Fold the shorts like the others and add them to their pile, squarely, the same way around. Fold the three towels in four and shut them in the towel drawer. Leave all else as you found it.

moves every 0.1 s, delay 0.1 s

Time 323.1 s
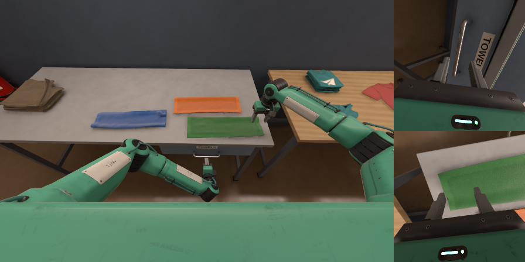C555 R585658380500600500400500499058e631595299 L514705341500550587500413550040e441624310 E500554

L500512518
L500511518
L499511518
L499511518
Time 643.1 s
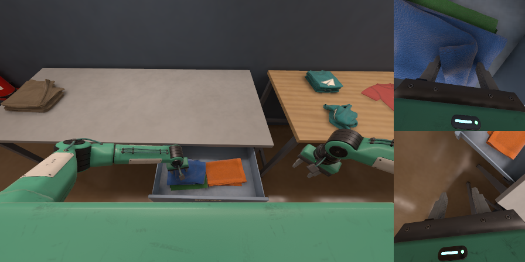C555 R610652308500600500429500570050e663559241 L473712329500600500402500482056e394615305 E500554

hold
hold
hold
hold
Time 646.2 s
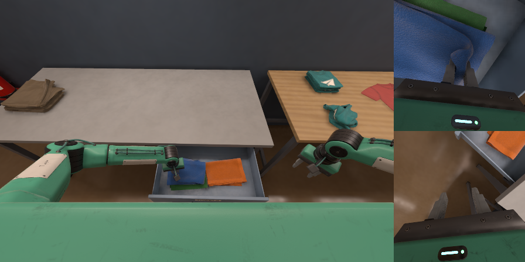C555 R610652308500600500429500570050e663559241 L469712329500600500402500482016e391614303 E500554

L500499499
L499499499500500500497
hold
hold
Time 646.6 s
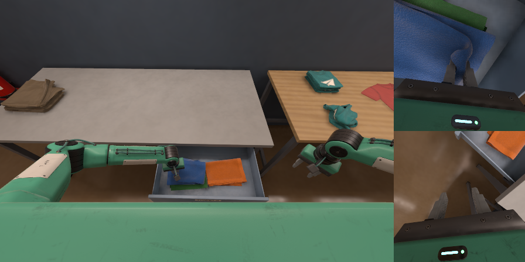C555 R610652308500600500429500570050e663559241 L469712329500600500402499482014e391614303 E500554

hold
L500493499
L501487499501499500500
L501485499e497493504
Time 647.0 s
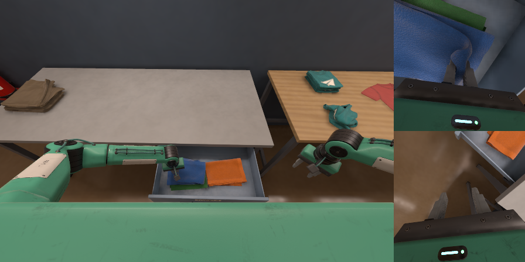C555 R610652308500600500429500570050e663559241 L469710328500600500402500482014e391614303 E500554

L501487498500499499497e497493504
L500490497500499499500
L499492495500498500500
L499494491500496500500
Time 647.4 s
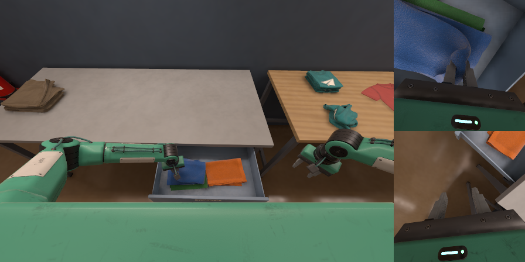C555 R610651308500600500429500570050e663559241 L470705328500600500402500480014e389611304 E500554

L499496488500494500500
L499498488500495500500
L499500490500496500500
L498504492500497500500
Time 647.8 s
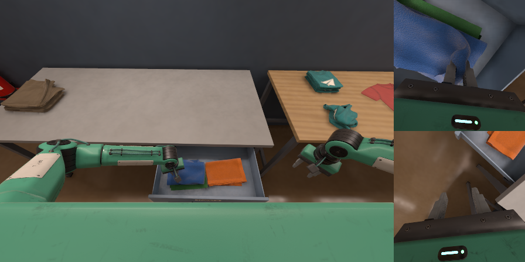C555 R610651308500600500429500570050e663559241 L470704324500600500404500473014e387612303 E500554

L498508494
L498512497500499500500
L498514497
L498509498
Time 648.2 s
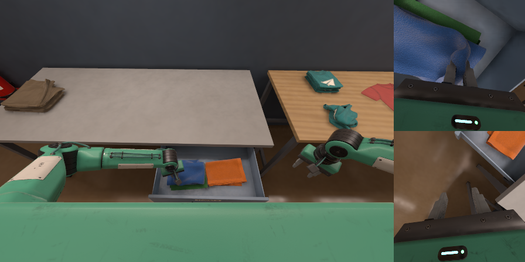C555 R610651308500600500429500570050e663559241 L469708322500600500404500470014e387614301 E500554

hold
hold
hold
hold
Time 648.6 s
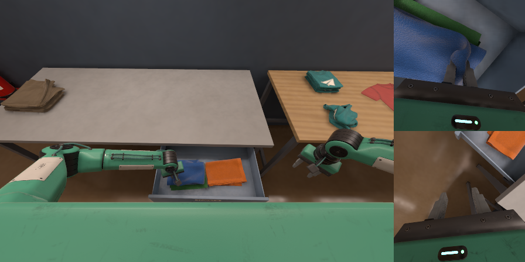C555 R610651308500600500429500570050e663559241 L469710321500600500404500471014e388615300 E500554

hold
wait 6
L499502501500501500500
L499505503500503499500
hold
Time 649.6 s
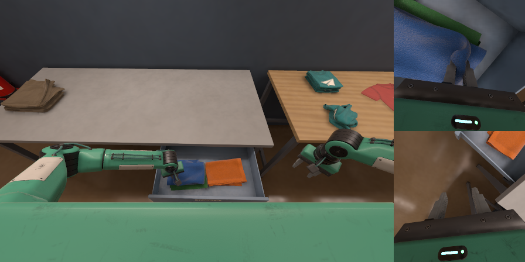C555 R610651308500600500429500570050e663559241 L469711322500600500404500472014e388615301 E500554

hold
hold
hold
hold
L494500498500500500522
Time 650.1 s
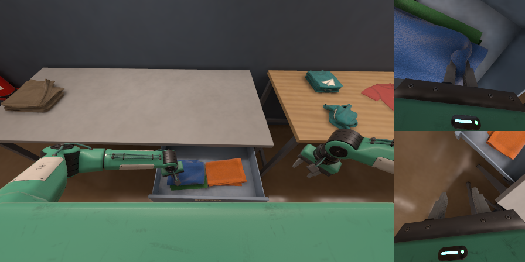C555 R610651308500600500429500570050e663559241 L469711322501600500404501473014e388615300 E500554

L490500497
L492499497
hold
hold
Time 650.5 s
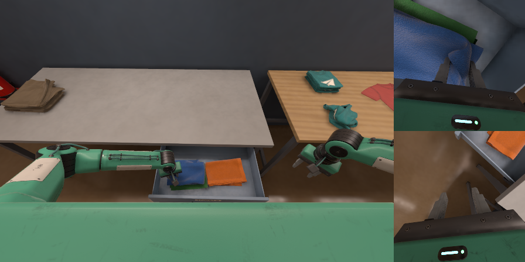C555 R610651308500600500429500570050e663559241 L466711322501600500404501473036e386615299 E500554

hold
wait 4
L494500498500500500522e498496502
L490500497
L492499498
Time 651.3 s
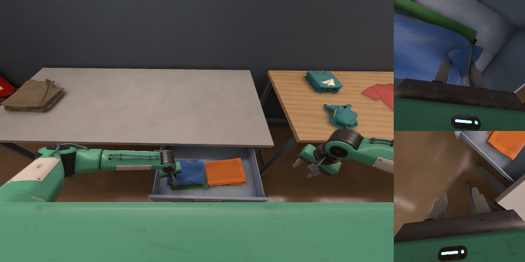C555 R610651308500600500429500570050e663559241 L466711321500600500404500473036e386614300 E500554

L497499498
hold
hold
hold
hold
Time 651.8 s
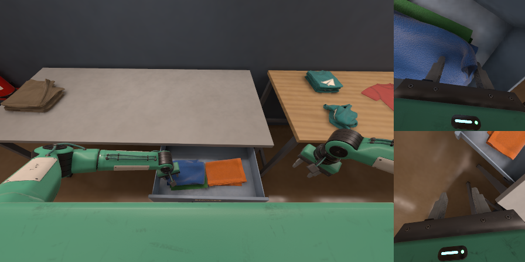C555 R610651308500600500429500570050e663559241 L464711321501600500404500473058e384613299 E500554

L493491498501501500500
L489481498501502501500
L490476499500503501500
L495475499500503500500
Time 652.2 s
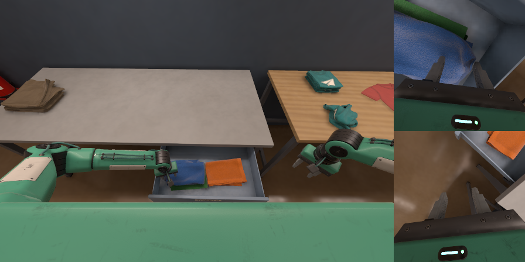C555 R610651308500600500429500570050e663559241 L461706321500600501403500475058e381611299 E500554

L498474499500504500500
L498474499500504500500
L498474500500504500500e494486505
L499475499501506500500e495485506
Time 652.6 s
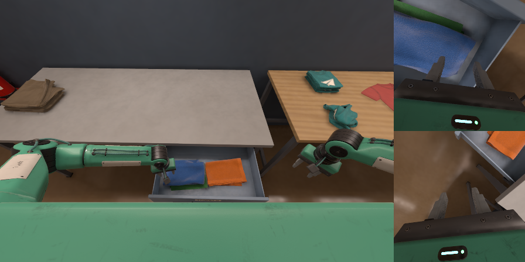C555 R610651308500600500429500570050e663559241 L460694321500600501402500481058e377604300 E500554

L499476500503509501500
L499477501505512501500
L499477501507513501500
L499477500507514501500
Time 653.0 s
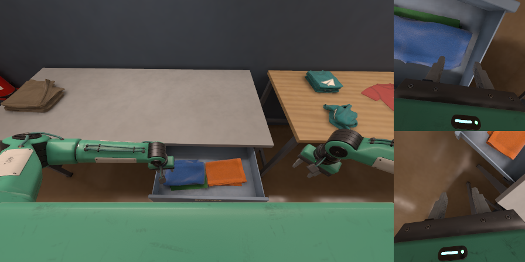C555 R610652308500600500429500570050e663559241 L460685321499600507400499495058e375600301 E500554

L499478501506514502500
L499479501506513502500
L500479501506513501500e496486505
L500480501506513501500
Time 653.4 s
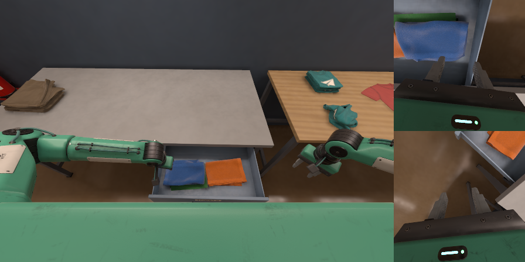C555 R610651308500600500429500570050e663559241 L460675322499598518402496517058e372593302 E500554

L500487500504508501500
hold
L499500499
hold
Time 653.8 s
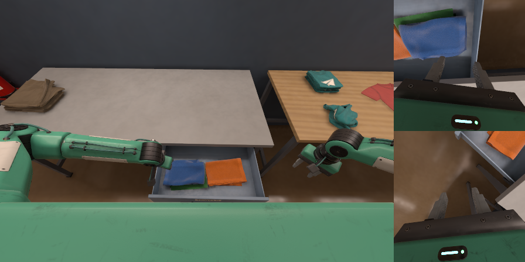C555 R610651308500600500429500570050e663559241 L460671322500598521403494524058e372591303 E500554

hold
hold
L500499498504506502474
L500499497508511505500
L501499496509513506500
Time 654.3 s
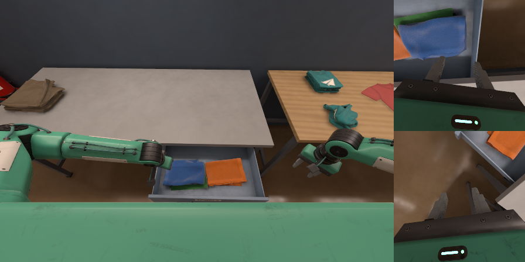C555 R610651308500600500429500570050e663559241 L460671322499597523404493527050e372591303 E500554

L503498495509513506500
L504498493510513507500
L505499491510512507500
L507499490509513506500e514505509
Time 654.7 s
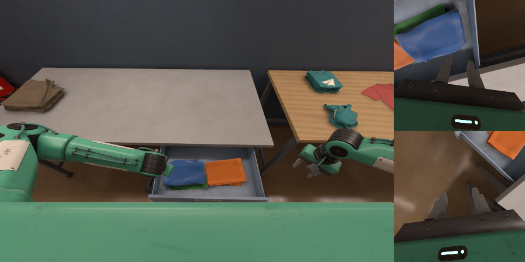C555 R610651308500600500429500570050e663559241 L462671320496593537412479543032e375593305 E500554

L508499489509513506500e515505510
L509498488510513506500
L510498487509512506500
L510498486509512506500
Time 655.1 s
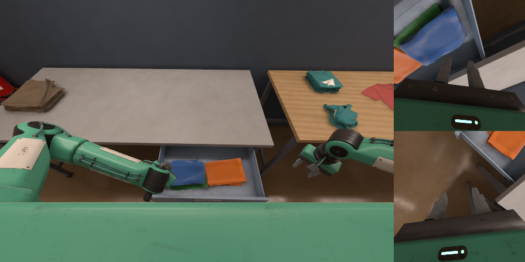C555 R610651308500600500429500570050e663559241 L465671316496586550424464555032e382596309 E500554

L511499485509513507500
L511499485510513507500
L512499485510512506500
L513500482509511507500e526519503
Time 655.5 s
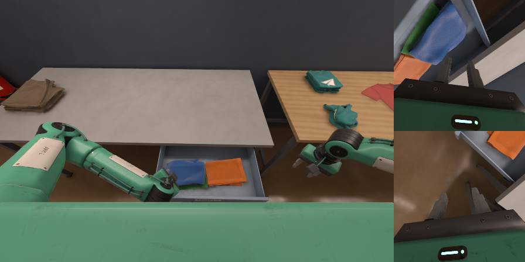C555 R610651308500600500429500570050e663559241 L471670309498577564442447562032e393603313 E500554

L515501480508510509500e527527496
L518503475508509510500e527538486
L521506471509508510500e528545478
L522509469509508510500e527547470
